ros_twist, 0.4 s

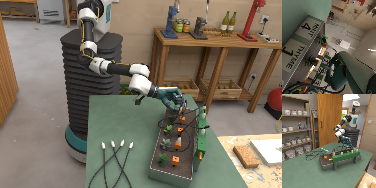R 610 -614 134, 78 -53 -33, 56 83 -1, 1, tips 18 35 106, 19 56 108, 7 45 62, -10 43 55, -22 42 50. Base. Camera 521 -1420 701, -10 83 -54, 98 18 9

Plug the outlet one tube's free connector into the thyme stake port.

twist: {linear: {x: 0.027, y: -0.003, z: -0.021}, angular: {x: 0.00, y: 0.00, z: 0.00}}
gripper: {position: 0.000}
thumb: {thumb_x: 0.000, thumb_y: 0.000, thumb_z: 0.000}
index: {index_x: 0.000, index_y: 0.000, index_z: 0.000}
middle: {middle_x: 0.000, middle_y: 0.000, middle_z: 0.000}
ring: {ring_x: 0.000, ring_y: 0.000, ring_z: 0.000}
little: {little_x: 0.000, little_y: 0.000, little_z: 0.000}
cmd_vel: {linear: {x: 0.000, y: 0.000}, angular: {z: 0.000}}
